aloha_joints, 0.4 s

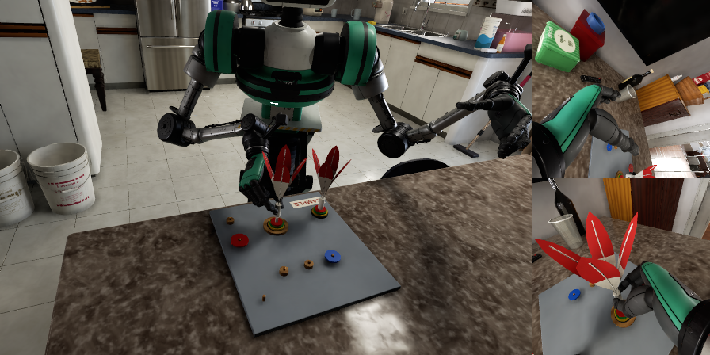R joints 24 28 -47 126 -8 -75 107, 480 -9 83, 39 59 -70, 83 -55 0, 4, tips 15 32 124, 17 57 126, 7 45 63, -10 43 56, -22 42 51. L joints 19 30 43 115 79 -82 65, 480 381 332, 43 -90 -9, -87 -44 23, 96, tips 15 12 123, 21 -106 124, 4 -106 125, -13 -107 122, -28 -104 102. Torso joints 237. Camera 1073 -42 541, -84 1 -54, -4 100 7
[0.325, 0.515, 0.742, 2.007, 1.388, -1.424, 1.139, 1.00, 0.015, 0.012, 0.123, 0.021, -0.106, 0.124, 0.004, -0.106, 0.125, -0.013, -0.107, 0.122, -0.028, -0.104, 0.102, 0.418, 0.485, -0.824, 2.206, -0.135, -1.307, 1.862, 0.04, 0.015, 0.032, 0.124, 0.017, 0.057, 0.126, 0.007, 0.045, 0.063, -0.010, 0.043, 0.056, -0.022, 0.042, 0.051, 0.237]

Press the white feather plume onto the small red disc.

[0.325, 0.516, 0.743, 2.008, 1.387, -1.424, 1.140, 1.00, 0.015, 0.012, 0.123, 0.021, -0.106, 0.124, 0.004, -0.106, 0.125, -0.013, -0.107, 0.122, -0.028, -0.104, 0.102, 0.387, 0.503, -0.834, 2.230, -0.142, -1.293, 1.863, 0.00, 0.017, 0.042, 0.121, 0.018, 0.046, 0.122, 0.007, 0.045, 0.063, -0.010, 0.043, 0.056, -0.021, 0.042, 0.051, 0.237]
